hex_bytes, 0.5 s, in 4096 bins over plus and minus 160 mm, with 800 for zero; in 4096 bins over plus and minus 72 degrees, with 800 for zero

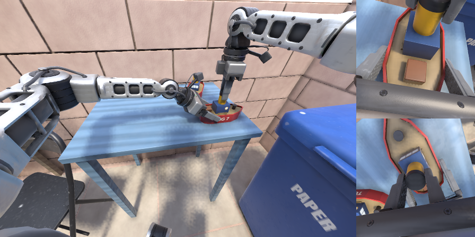R 171 211 403, 0 100 0, -10 0 -99, 30. L 138 285 397, 83 55 14, 16 0 -99, 88. Base. Head 15 39. Camera 316, 0 63 78, 100 0 0

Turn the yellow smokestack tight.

8008008008037FFB629A9800800800800800800419800800800800800
